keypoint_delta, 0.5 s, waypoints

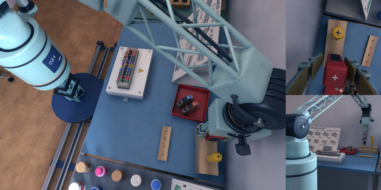R 194 642 118, 0 100 0, -99 0 13, 66. Camera 794, -9 91 41, 100 10 0

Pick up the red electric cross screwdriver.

R501495500
